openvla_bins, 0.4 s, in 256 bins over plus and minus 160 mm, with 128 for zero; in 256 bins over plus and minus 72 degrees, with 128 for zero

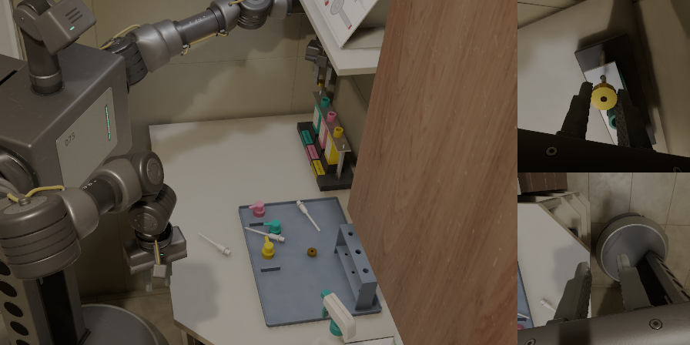R -201 216 1314, -6 74 67, -90 25 -36, 28. L 191 -277 2009, -6 74 67, 93 28 -23, 25. Base. Camera 1327, 6 -74 -67

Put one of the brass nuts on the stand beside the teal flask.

128 128 128 128 128 128 64 128 143 140 128 128 128 3 128 128 128
